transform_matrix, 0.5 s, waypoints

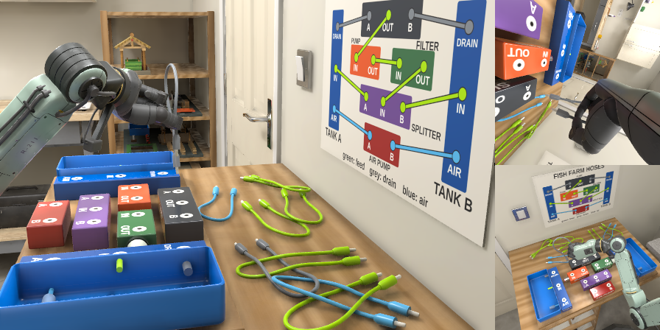R 580 168 191, 90 23 -38, -28 96 -6, 0, tips 24 46 129, 25 64 132, 8 54 76, -14 52 67. Base. Camera 480 -835 371, 22 94 -25, 97 -23 0
matrix: -0.349 -0.275 0.896 0.580 -0.157 0.959 0.234 0.168 -0.924 -0.059 -0.378 0.191; gripper: 0.000; thumb: 0.024 0.046 0.129; index: 0.025 0.064 0.132; middle: 0.008 0.054 0.076; ring: -0.014 0.052 0.067
base: 0.000 0.000 0.000

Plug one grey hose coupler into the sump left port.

matrix: -0.349 -0.275 0.896 0.580 -0.157 0.960 0.234 0.168 -0.924 -0.059 -0.378 0.191; thumb: 0.026 0.071 0.113; index: 0.031 0.040 0.113; ring: -0.013 0.051 0.068
